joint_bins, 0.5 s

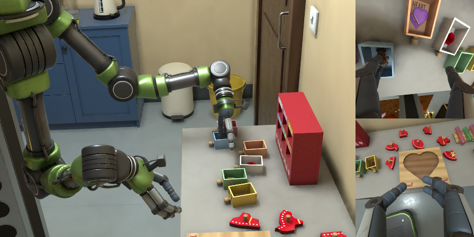R joints 55 -12 139 63 -115 67, 385 -392 201, 63 -14 -76, -21 -98 0, 32, tips 0 -25 145, 12 24 146, -12 24 146. L joints -4 29 68 55 -94 96, 635 57 68, -1 -26 -97, -5 -96 26, 126, tips 0 75 145, 12 -74 147, -12 -75 146. Torso joints 586. Base. Camera 309 -1229 920, 10 86 -50, 99 -15 -6

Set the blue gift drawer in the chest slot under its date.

128 128 128 128 128 128 65 128 128 128 128 128 128 128 128 128 133 125 140 129 119 132 255 128 128 128 128 128 128 128 128 128 128 128 128 128
